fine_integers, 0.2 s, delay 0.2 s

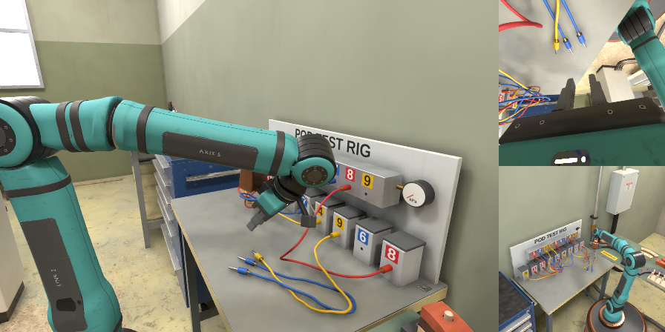R 380 -187 159, -7 62 -78, -99 -13 -1, 27. Camera -61 -607 479, 68 68 -28, 70 -71 -2
37955,-18713,15900,-19646,17220,6750,2680

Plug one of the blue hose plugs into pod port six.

37198,-18655,12835,-20918,16196,7221,2680
